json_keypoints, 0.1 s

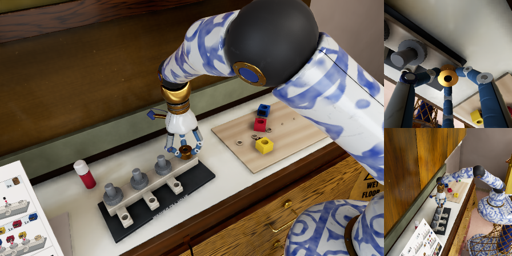R 571 -11 72, 0 0 -100, -19 -98 0, 34, tips 0 -25 146, 22 13 146, -22 13 146. Base. Camera 198 358 562, 53 -58 -62, -78 -61 -9
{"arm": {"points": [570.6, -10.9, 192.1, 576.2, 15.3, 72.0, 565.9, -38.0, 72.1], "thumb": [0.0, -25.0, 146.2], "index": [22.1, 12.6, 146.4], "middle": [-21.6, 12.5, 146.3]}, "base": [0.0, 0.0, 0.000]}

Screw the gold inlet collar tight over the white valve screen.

{"arm": {"points": [570.6, -10.3, 191.8, 582.5, 4.7, 71.7, 558.9, -26.7, 71.9], "thumb": [0.0, -13.1, 142.0], "index": [5.3, 3.6, 139.3], "middle": [-5.8, 2.4, 138.4]}, "base": [-0.1, 0.1, 0.000]}
